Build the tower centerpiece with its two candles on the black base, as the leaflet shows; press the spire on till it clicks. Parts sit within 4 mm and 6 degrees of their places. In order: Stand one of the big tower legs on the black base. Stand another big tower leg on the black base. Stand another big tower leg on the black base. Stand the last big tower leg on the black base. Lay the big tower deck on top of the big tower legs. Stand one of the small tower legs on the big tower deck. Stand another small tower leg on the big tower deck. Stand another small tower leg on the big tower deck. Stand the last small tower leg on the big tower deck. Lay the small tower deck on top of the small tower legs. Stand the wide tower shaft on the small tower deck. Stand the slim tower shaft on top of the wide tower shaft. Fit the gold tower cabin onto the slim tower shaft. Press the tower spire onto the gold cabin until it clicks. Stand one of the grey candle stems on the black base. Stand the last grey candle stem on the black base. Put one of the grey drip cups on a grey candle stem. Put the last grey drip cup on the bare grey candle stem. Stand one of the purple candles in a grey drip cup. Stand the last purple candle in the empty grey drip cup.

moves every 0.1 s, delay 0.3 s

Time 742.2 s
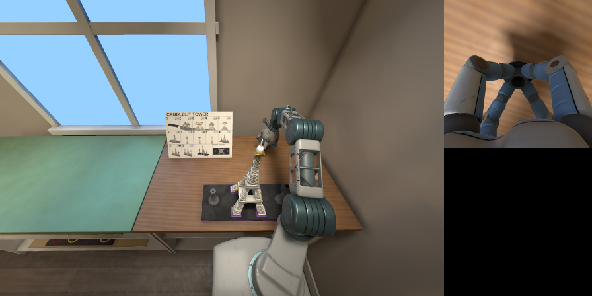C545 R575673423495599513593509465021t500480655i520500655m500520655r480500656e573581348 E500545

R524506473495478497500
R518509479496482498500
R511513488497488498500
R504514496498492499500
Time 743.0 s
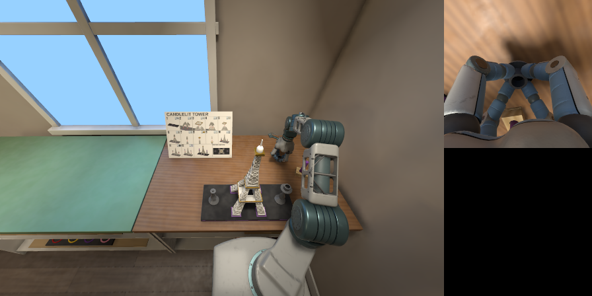C545 R592679405500600500598500518021t500480655i520500655m500520655r480500656e580579342 E500545

Ri466499478m499466477r535499476
R500501501i466498478m499466477r535498476
R499502501500500499500i466498478m499466477r535498476
R499503500i466498477m499466477r535498476
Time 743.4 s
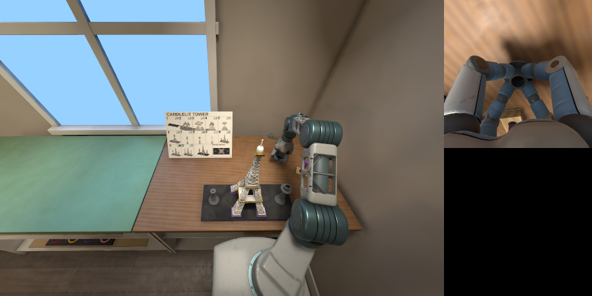C545 R592679405501600499598499518021t500480655i520500655m500520655r480500656e580580343 E500545

R499503500i466498477m499466477r535498476
R500503500i466498477m499466477r535498476
R500502500i466498477m499466477r535498476
R500502500i466498477m499466477r535498476
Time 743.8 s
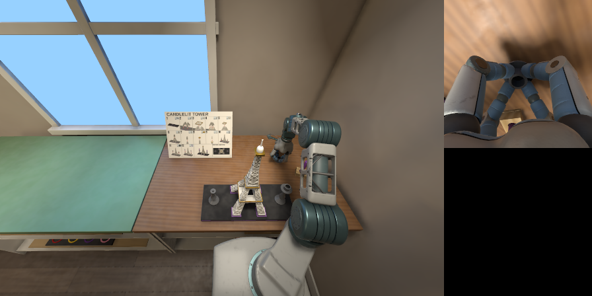C545 R591680405502600499598498518021t500480655i520500655m500520655r480500656e579580344 E500545

R500502500i466498477m499466477r535498476
Ri466498477m499466477r535498476
Ri466498477m499466477r535498476
Ri466498477m499466477r535498476
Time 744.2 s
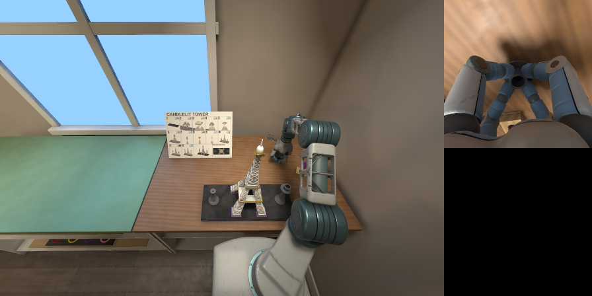C545 R591681405502600499598498518021t500480655i520500655m500520655r480500656e579581344 E500545

Ri466498477m499466477r535498476
R500499500i466498477m499466477r535498476
R500495500i466498477m499466477r535498476
R500488499i466498477m499466477r535498476
R499482499i466498477m499466477r535498476
R495477499i466498477m499466477r535498476
R484472496i466498477m499466477r535498476
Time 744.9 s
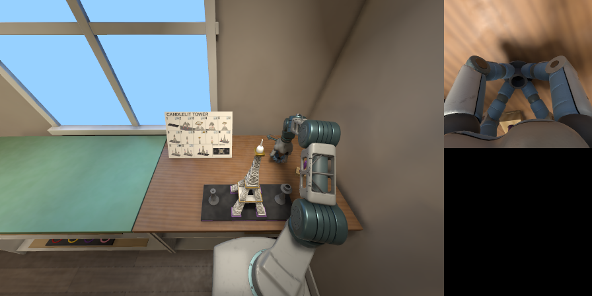C545 R591680405502600499598498518021t500480655i520500655m500520655r480500656e579579343 E500545

R472469492i466498477m499466477r535498476e488483485
R464468489i466498477m499466477r535498476
R461469488t500524486i462498472m499462472r539498471
R458469488t500527483i458498467m499458466r543498465
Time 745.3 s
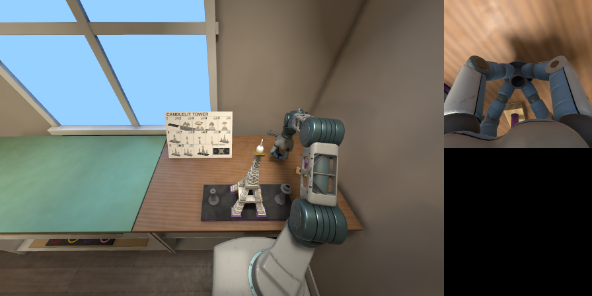C545 R585668403502600500598498518021t500480655i520500655m500520655r480500656e576573338 E500545

R457470488t500530481i455498462m499455461r546498460
R457470487i455498462m499455461r546498460
R458471487i455498462m499455461r546498460
R457472487i455498462m499455461r546498460
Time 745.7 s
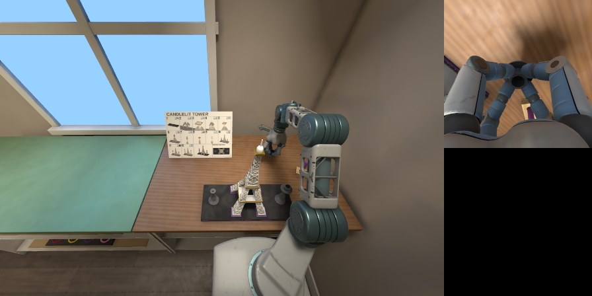C545 R567654398502600500598498518021t500480655i520500655m500520655r480500655e568564330 E500545

R457473486i455498462m499455461r546498460
R456475485i455498462m499455461r546498460
R455476483t500528482i457498465m499457464r544498463
R455480481t500524485i461498470m499460470r541498468
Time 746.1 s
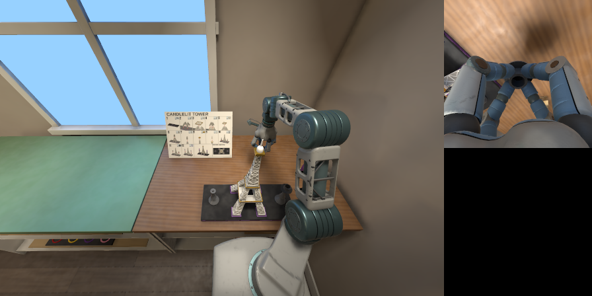C545 R549642392502600500598498518021t500480655i520500655m500520655r480500655e560559323 E500545

R455484478t500522488i464497475m499464475r537497473
R456491474t500520489i466497477m499466477r535497476
R457496470i466497477m499466477r535497476e493497488
R459499467i466497477m499466477r535497476e495497487
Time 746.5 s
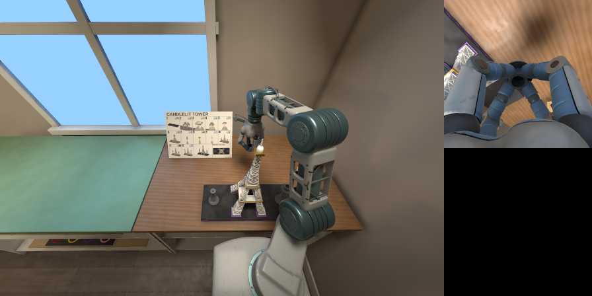C545 R530633384502600500598498517021t500480655i520500655m500520655r480500656e553555318 E500545

R462500464t500524486i462497472m499462472r539497470
R463501462t500527483i458497467m499458467r543498465
R466502460i459497467m499458467r543498465
R469505458i458497467m499458467r543498465
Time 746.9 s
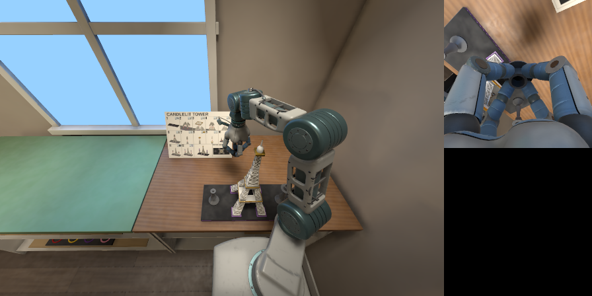C545 R514632372502600500598498517021t500480655i520500655m500520655r480500656e550554312 E500545

R471509457499500501500t500530480i455498461m499455461r546498459
R474514458i455498461m499455461r546498459
R479517461i455498462m499455462r546498460
R484519468i455498462m499455462r546498460
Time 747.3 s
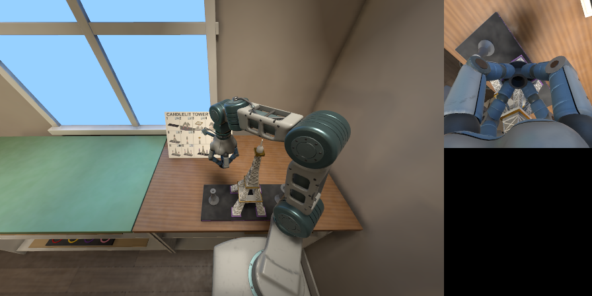C545 R498635352502600500598498517021t500480655i520500655m500520655r480500655e549552306 E500545

R488520476i455498462m499455462r546498460
R493519486i455498462m499455462r546498460
R498516495i455498462m499455462r546498460
R500510500t500528483i457497465m499457465r544497463
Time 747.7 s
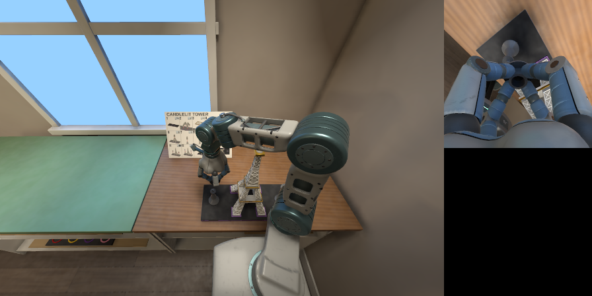C545 R490643338502600499598498517021t500480655i520500655m500520655r480500655e547552304 E500545

Rt500523487i463497473m498463473r539497471
Rt500520489i466497477m498467477r535497475
Ri466497477m498466477r535497475
Ri466497477m498466477r535497475
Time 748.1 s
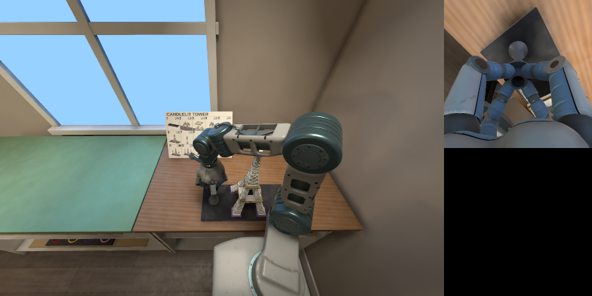C545 R490648337502600499598499517021t500480655i520500655m500520655r480500656e545552305 E500545

R501501500i466497477m498466477r536497475
Ri466497477m498466477r536497475
R500502500i466497477m498466477r536497475
R500503500i466497477m498466477r536497475
R500505500i466497477m498466477r536497475
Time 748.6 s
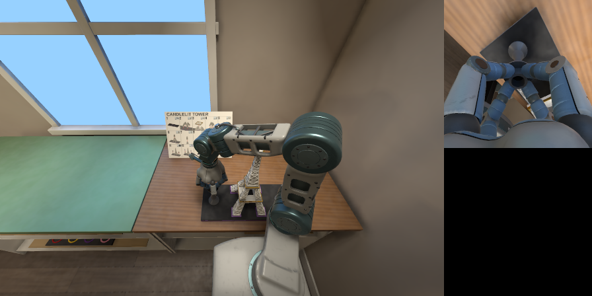C545 R490648337502600499598499517021t500480655i520500655m500520655r480500656e545552304 E500545

R500505500i466497477m498466477r536497475
R500504500i466497477m498466477r536497475
R500504500i466497477m498467477r536497475
R500504500i466496477m498467477r536497475
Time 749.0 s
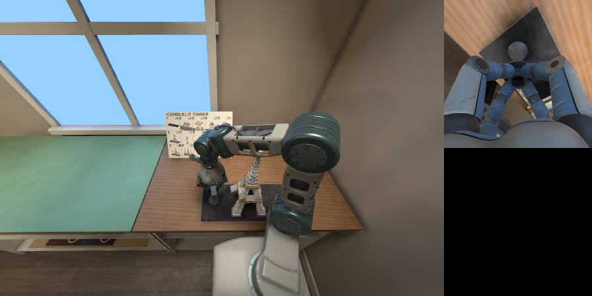C545 R490650337502600499598499517021t500480655i520500655m500520655r480500656e545552305 E500545

R500503500i466496477m498467477r536497475
R500502500i466496477m498467477r536497475
Ri466496477m498467478r536496475
Ri466496477m498467478r536496475
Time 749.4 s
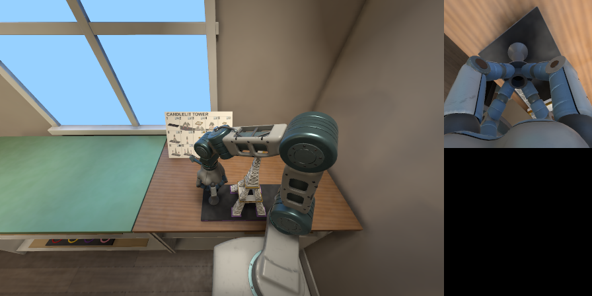C545 R490651337502600499598499517021t500480655i520500655m500520655r480500656e544552305 E500545

Ri466496477m498467478r536496475
Rt500516492i473497484m498474484r528497482
Rt500505498i490499496m499491496r510499496
Rt500499500i501500500m500501500r499500500
Rt500497500i503500500m500503500r497500500
Rt500495500i505500500m500505500r495500500
Rt500492501i508500501m500508501r492500501
Ri509500501r490500501
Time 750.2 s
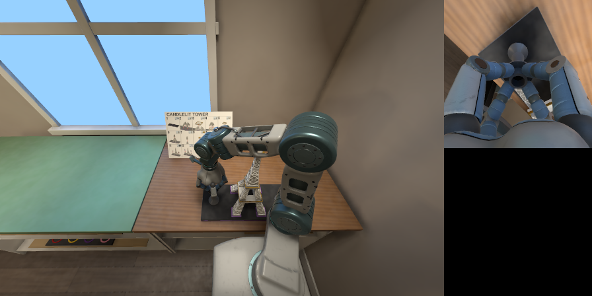C545 R490651337502600499598499517027t500477655i523500656m500523656r477500656e544552305 E500545

Rt500495502i509500502m500505501r491500501
R500498500i504500501r496500501
R500489500i501500501r500500501
R501479502500498500500r501500500
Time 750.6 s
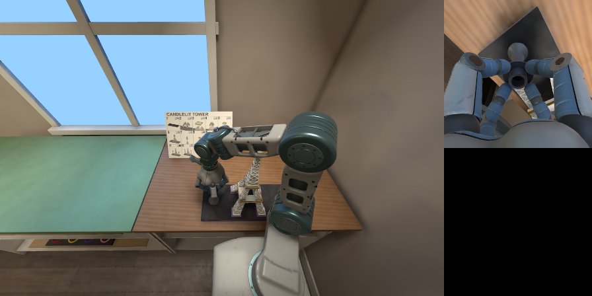C545 R490651337502600499598499517041t500470657i531500657m500530657r469500657e544552305 E500545

R505472511500489500500i499500500
R511470522500479500500r501500500
R517475534500473501500t500505498i492500497m500493498r508500497
R522482542499471500500t500501500i499500500m500500501r501500500
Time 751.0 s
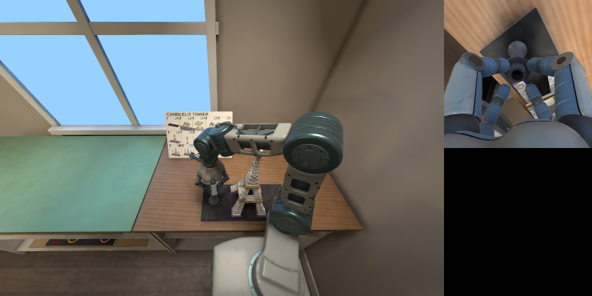C545 R491644339502600499597499524043t500469658i532500657m500531657r468500657e547552304 E500545

R527491545499470500500t500508497i489500496m500489496r511500496
R530497544500469500500t500499501i502500501m500502501r498500501
R535500540501469500500i502500501
R540500535501469500500
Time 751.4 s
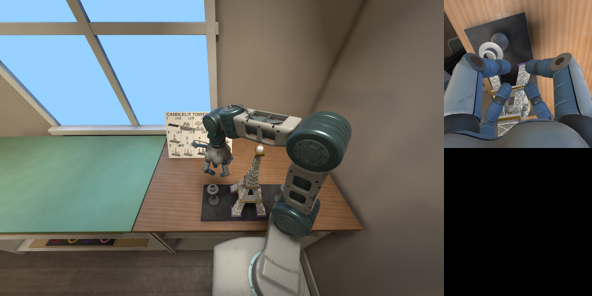C545 R500636355501600498579500562036t500472657i528500656m500527657r473500656e549552307 E500545

R545500529500469500500
R549500522500468500500
R551500516501468500500
R552500511501469500500
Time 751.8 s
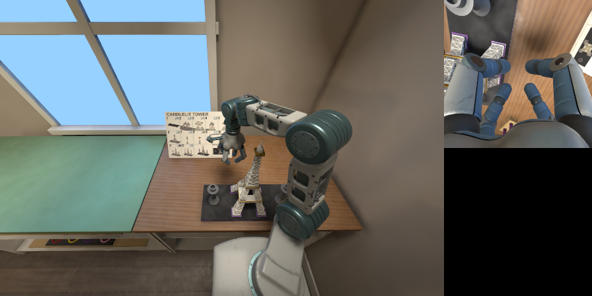C545 R519635371501600499538501593039t500471657i529500657m500529657r471500657e553554311 E500545

R553500507500469500500
R553500506500469500500
R553500505500469500500e522503495
R553500504500469500500e522504496
